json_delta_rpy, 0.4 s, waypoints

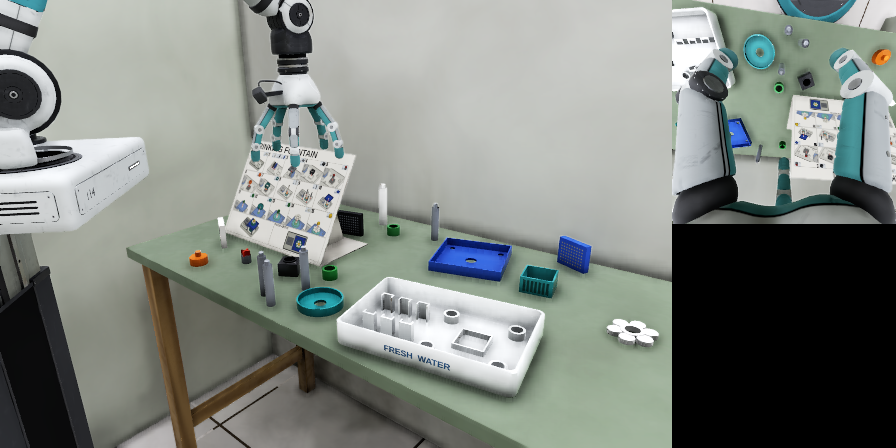R 459 237 306, -1 0 -100, 2 100 0, 156, tips 0 -86 147, 82 -27 147, 51 70 147, -51 70 147, -82 -27 147. Base. Camera 517 -771 506, 1 94 -34, 100 -3 -4

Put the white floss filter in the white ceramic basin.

{"arm": {"position": {"x": -52.2, "y": 57.8, "z": -40.4}, "rotation": {"roll": -1.5, "pitch": 3.1, "yaw": -7.9}, "grip": 0.80, "thumb": {"thumb_x": 0.0, "thumb_y": 12.2, "thumb_z": 0.0}, "index": {"index_x": -15.9, "index_y": 5.9, "index_z": 0.0}, "middle": {"middle_x": -9.9, "middle_y": -14.5, "middle_z": 0.0}, "ring": {"ring_x": 9.9, "ring_y": -14.5, "ring_z": 0.0}, "little": {"little_x": 15.9, "little_y": 5.9, "little_z": 0.0}}}
